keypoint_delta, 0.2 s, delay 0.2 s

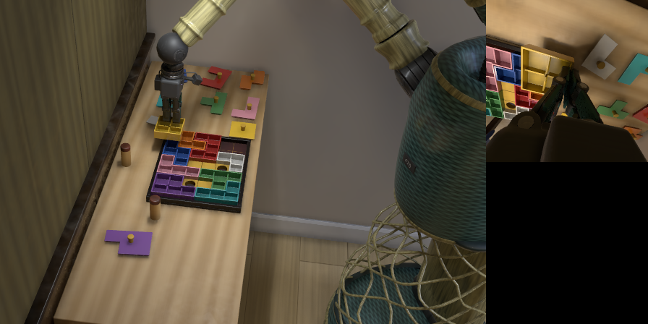R -126 1205 1590, -1 100 0, 11 0 99, 2. Camera 1291, 5 65 76, 100 -7 0

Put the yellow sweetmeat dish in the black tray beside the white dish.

R613500492502500504501500495
